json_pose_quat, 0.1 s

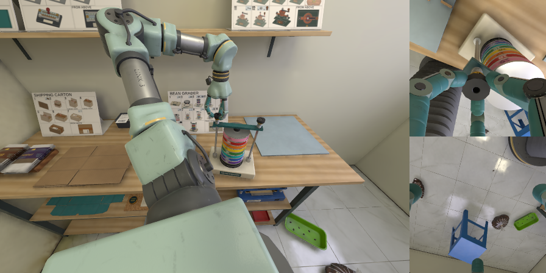R 281 -518 321, 0 0 -100, 42 91 0, 140, tips 0 -79 146, 67 39 146, -68 39 147. L 246 558 327, 0 0 -100, 76 65 0, 27, tips 0 20 146, 18 -12 146, -20 -11 146. Base. Head 74 41. Camera 46 81 646, 21 73 -66, 96 -28 0
{"right": {"position": [0.281, -0.518, 0.321], "rotation": [0.003, 0.215, 0.977, -0.001], "gripper": 0.140, "thumb": [0.000, -0.079, 0.146], "index": [0.067, 0.039, 0.146], "middle": [-0.068, 0.039, 0.147]}, "left": {"position": [0.246, 0.558, 0.327], "rotation": [0.001, 0.417, 0.909, -0.001], "gripper": 0.027, "thumb": [0.000, 0.020, 0.146], "index": [0.018, -0.012, 0.146], "middle": [-0.020, -0.011, 0.146]}, "base": [0.000, 0.000, 0.000], "head": [1.285, 0.714]}

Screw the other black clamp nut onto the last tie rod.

{"right": {"position": [0.281, -0.518, 0.320], "thumb": [0.000, -0.079, 0.147]}, "left": {"position": [0.246, 0.556, 0.326], "rotation": [0.000, 0.658, 0.753, -0.001], "gripper": 0.012, "thumb": [0.000, 0.009, 0.141], "index": [0.003, -0.003, 0.138], "middle": [-0.004, -0.007, 0.140]}, "head": [1.283, 0.714]}
